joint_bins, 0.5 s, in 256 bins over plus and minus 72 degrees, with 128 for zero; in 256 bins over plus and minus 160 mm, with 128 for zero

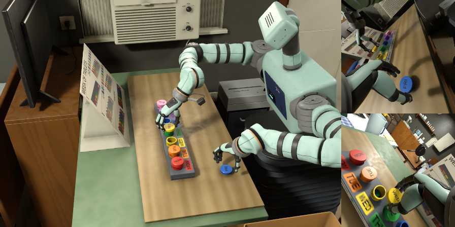R joints 106 31 -66 91 90 -101 99, 576 62 95, -1 0 -100, 97 24 -1, 37, tips 12 13 104, 18 63 105, 3 63 105. L joints 96 110 -85 139 115 -44 2, 403 246 47, 0 0 -100, -57 82 0, 58, tips 12 -4 105, 18 -74 105, 3 -74 105. Torso joints 137. Base. Camera 734 1069 871, -13 -81 -57, -99 17 -1

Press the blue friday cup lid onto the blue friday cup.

128 120 126 122 124 130 128 71 128 128 128 128 128 128 128 128 128 128 128 128 128 128 128 128 185 128 128 128 128 128 128 128 128 128 128 128 128 128
